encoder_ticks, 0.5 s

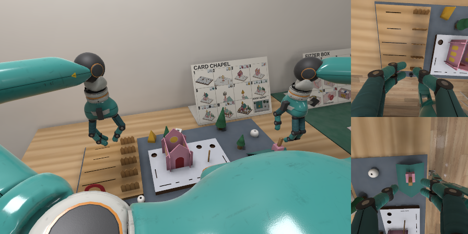R joints 72 93 -61 124 97 -83 -132, 365 -336 973, 1 0 -100, -100 0 -1, 45, tips 0 -32 146, 12 31 147, -12 30 147. L joints 105 77 -89 109 -75 82 -38, 435 260 1021, 0 1 -100, 0 -100 -1, 13, tips 0 15 146, 12 -14 147, -12 -14 147. Torso joints 478. Base. Camera -69 156 1429, 80 -18 -58, -24 -97 -3
2872,3110,1348,3453,3152,1109,551,45,0,-32,146,12,31,147,-12,30,147,3247,2929,1037,3294,1198,2982,1614,13,0,15,146,12,-14,147,-12,-14,147,478,0,0,2048

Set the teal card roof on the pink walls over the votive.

2854,3095,1300,3455,3115,1158,558,31,0,-25,144,12,27,146,-12,25,146,3245,2927,1036,3292,1197,2981,1614,13,0,16,145,12,-15,147,-12,-14,147,479,0,0,2048
